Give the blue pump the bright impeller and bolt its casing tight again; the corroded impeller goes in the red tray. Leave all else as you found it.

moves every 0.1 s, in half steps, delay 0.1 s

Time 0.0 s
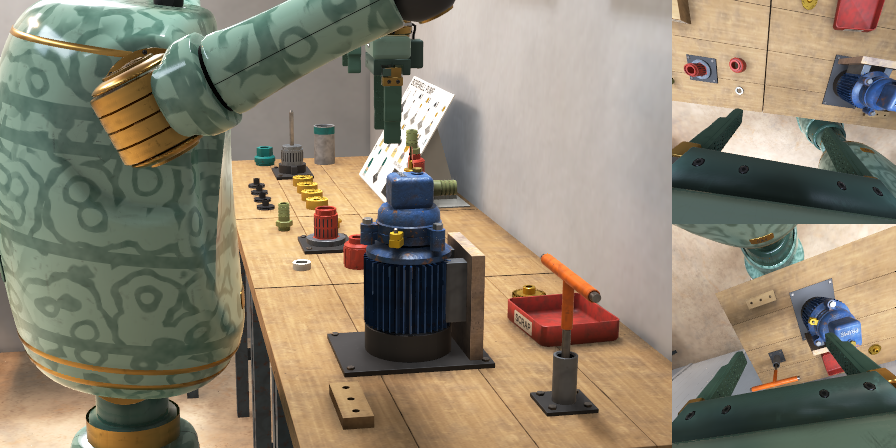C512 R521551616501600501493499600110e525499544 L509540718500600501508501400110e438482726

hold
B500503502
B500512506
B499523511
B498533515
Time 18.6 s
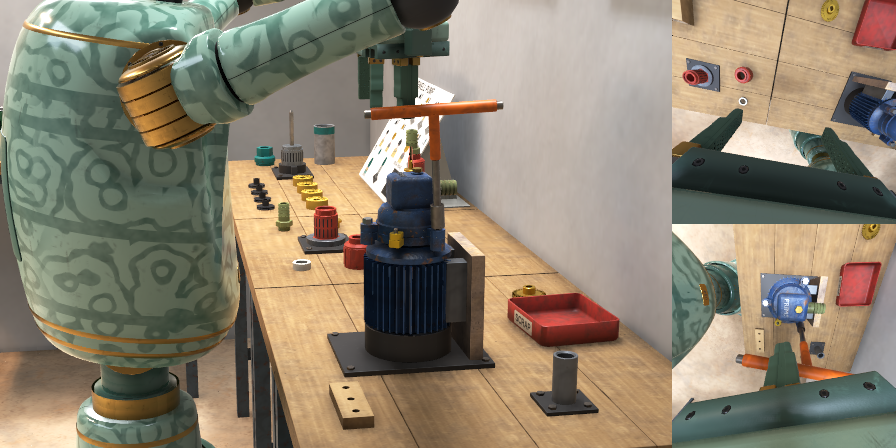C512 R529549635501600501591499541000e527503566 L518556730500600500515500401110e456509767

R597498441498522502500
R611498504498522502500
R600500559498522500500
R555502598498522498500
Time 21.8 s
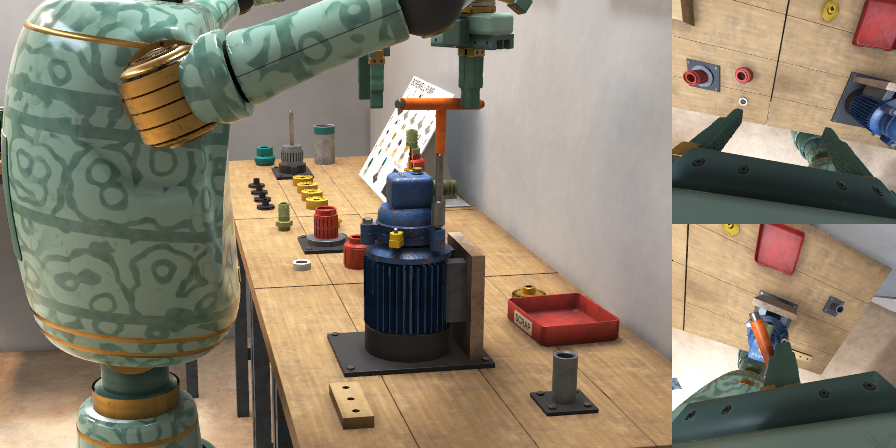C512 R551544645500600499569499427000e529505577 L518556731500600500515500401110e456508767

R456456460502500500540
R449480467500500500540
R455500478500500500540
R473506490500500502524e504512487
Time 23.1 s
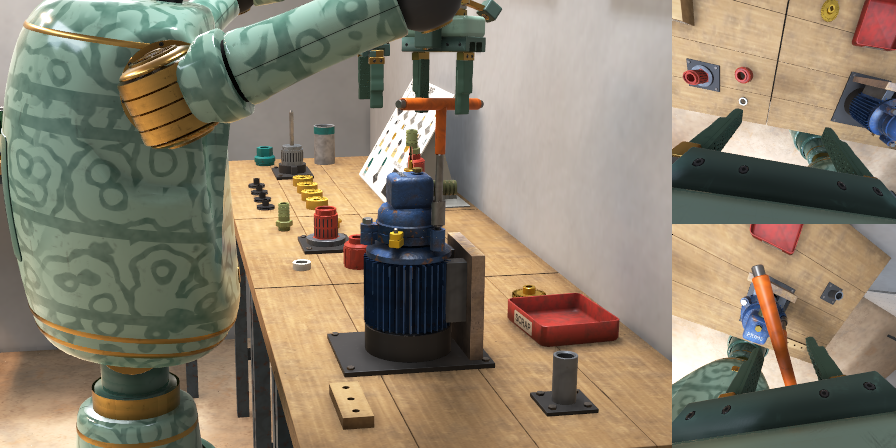C512 R541550641498599490574494433060e529505575 L518556731500600500515500401110e456508767

R497520493502500500469
hold
R500502502500500500500
hold
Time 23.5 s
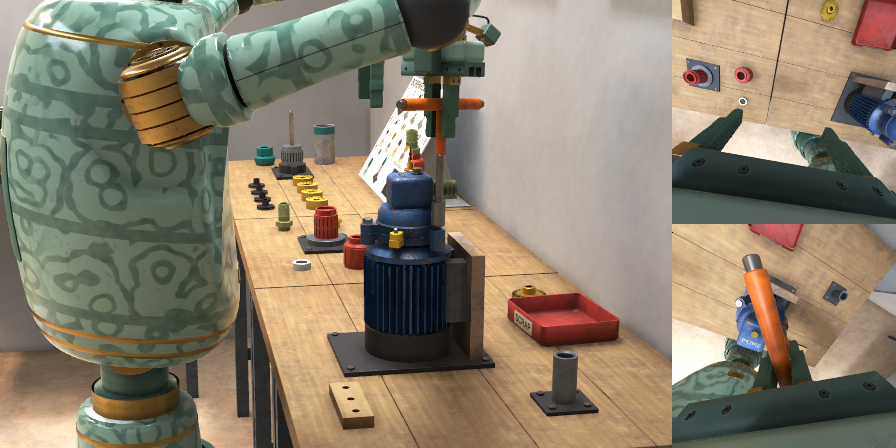C512 R540556640498599490574495433016e531509574 L518556730500600500515500401110e456508767

R500502498502494500500
R498502488512458500500
R497502479520420501500
R497500481516400503500
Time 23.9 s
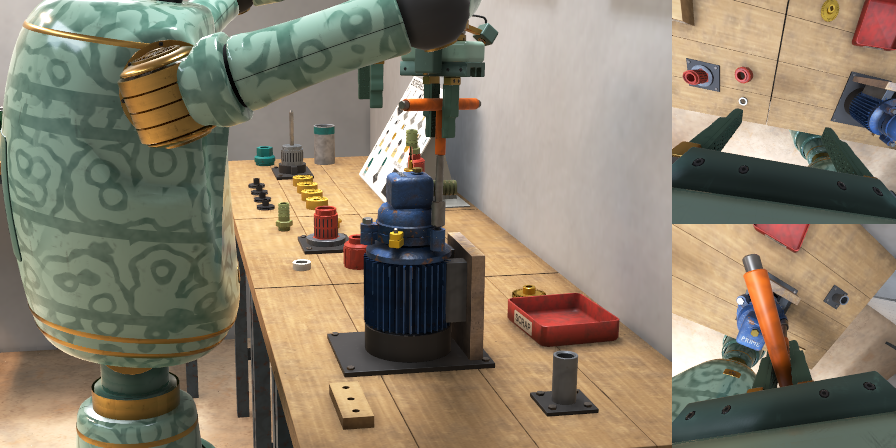C512 R540556639499600493582497443016e531509572 L518556731500600500515500401110e456508767

R499496492506396501500
R498496500500398500500e496490497
R498496502500398500500
R498496500500396502500
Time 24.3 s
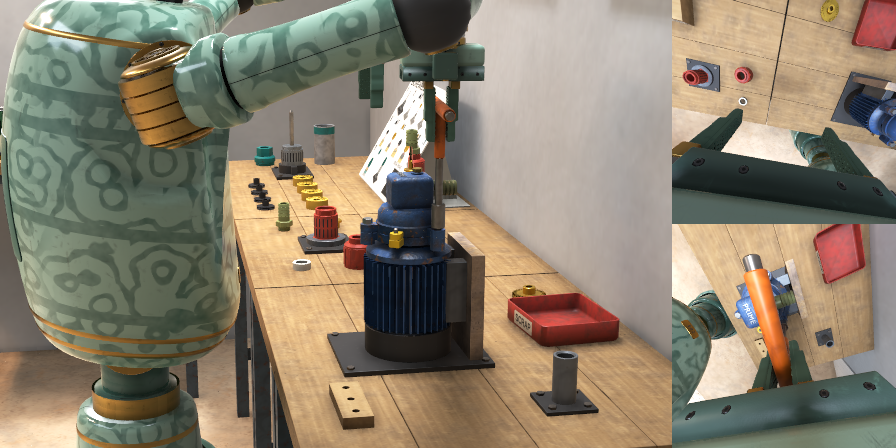C512 R540556637500600500599500514016e530509566 L518556731500600500515500401110e456508767

R498494498502406502500
R498486500502446500500
R498476500500488500500
R500464500
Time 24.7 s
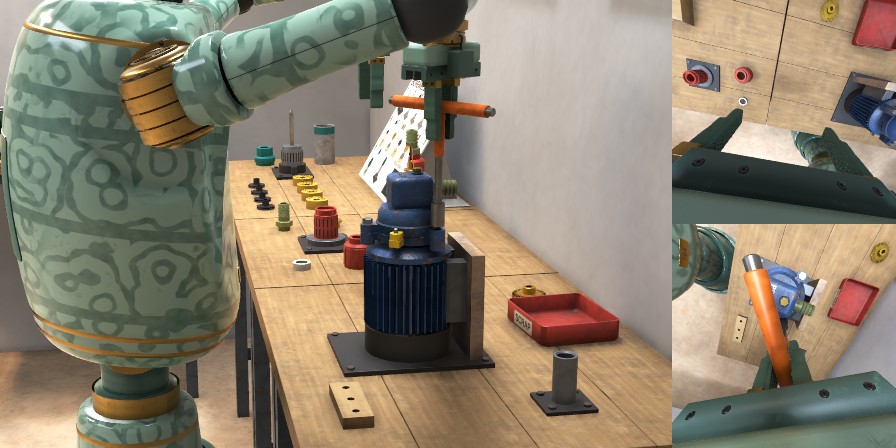C512 R540555637500600500572500569016e529506565 L518556730500600500515500401110e456508767

R496458497500504500500
R477468490500512500500
R453486480500524500500
R431496477500536500500
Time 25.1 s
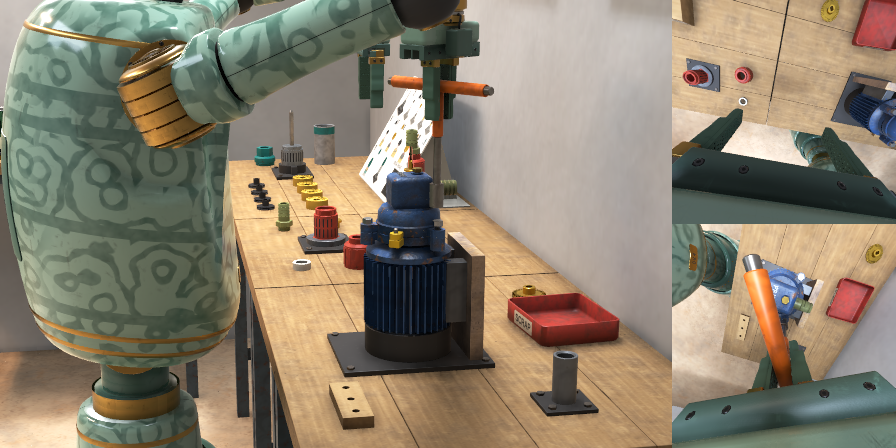C512 R537548636500600500577500564016e527502563 L518556731500600500515500401110e456508767

R418498483498546500500
R422498516498550500500
R435500552500552500500
R451506567500546500500
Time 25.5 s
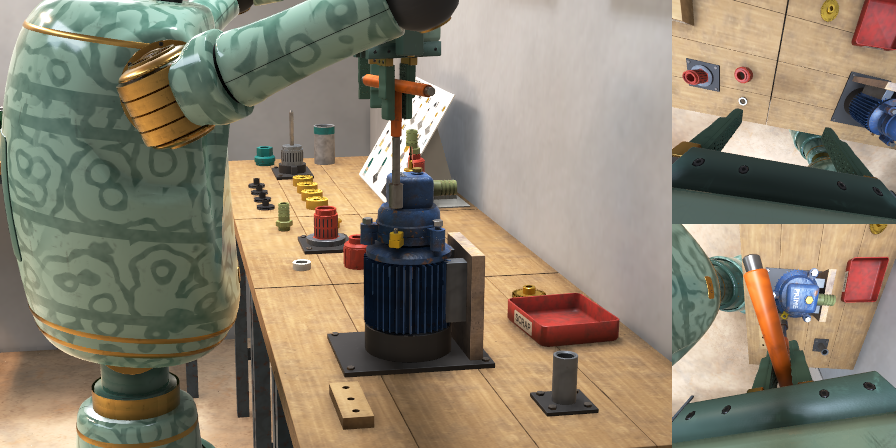C512 R523548634501600500592499539016e527503563 L518556730500600500515500401110e456508767

R466514561500534500500
R482520536500518500500
R494522513502506500500e510524516
R498514502
